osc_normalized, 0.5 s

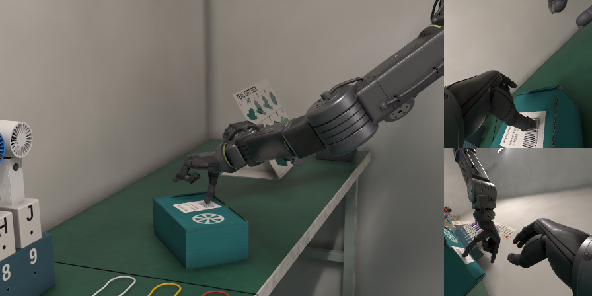R 573 -5 973, 58 73 -36, 6 41 91, 20, tips 13 23 104, 18 56 106, 4 55 105, -11 56 102, -23 58 91. L 635 116 911, 41 -10 -90, -88 22 -43, 51, tips 14 3 104, 12 -85 105, 5 -37 62, -8 -34 56, -18 -33 50. Base. Camera 166 1533 1369, 26 -93 -24, -96 -27 -1

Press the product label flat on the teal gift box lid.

[-0.002, -0.001, 0.001, 0.000, 0.000, 0.000, 0.49, 0.000, 0.000, 0.000, 0.000, 0.000, 0.000, 0.000, 0.000, 0.000, 0.000, 0.000, 0.000, 0.000, 0.000, 0.000, 0.190, 0.072, 0.002, 0.000, 0.000, 0.000, -0.36, -0.012, 0.012, -0.001, 0.000, 0.000, 0.000, 0.000, 0.000, 0.000, 0.000, 0.000, 0.000, 0.000, 0.000, 0.000, 0.000, 0.000, 0.000]
